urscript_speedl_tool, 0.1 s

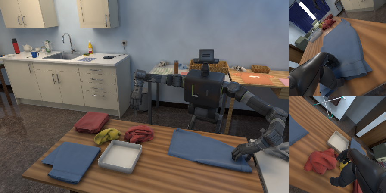R -52 631 1201, 3 100 8, -30 9 -95, 60, tips 15 9 125, 21 84 125, 4 84 126, -12 85 122, -28 87 109. L 558 827 877, -7 100 3, 95 7 -31, 46, tips 15 -18 124, 21 -79 125, 4 -79 125, -12 -80 122, -27 -82 109. Base. Camera 843, -1 42 91, 100 2 0

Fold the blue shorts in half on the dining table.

speedl(in_tool([0.000, 0.000, 0.000, 0.00, 0.00, 0.00]), a=5) # right
rq_move(96) # right
set_thumb([0.000, 0.000, 0.000]) # right
set_index([0.000, 0.000, 0.000]) # right
set_middle([0.000, 0.000, 0.000]) # right
set_ring([0.000, 0.000, 0.000]) # right
set_little([0.000, 0.000, 0.000]) # right
speedl(in_tool([0.003, -0.005, 0.000, 0.00, 0.00, 0.00]), a=5) # left
rq_move(140) # left
set_thumb([0.005, -0.049, -0.001]) # left
set_index([0.000, 0.010, 0.000]) # left
set_middle([0.000, 0.000, 0.000]) # left
set_ring([0.000, 0.015, 0.000]) # left
set_little([0.000, 0.017, 0.000]) # left
set_base([0.000, 0.000, 0.00])
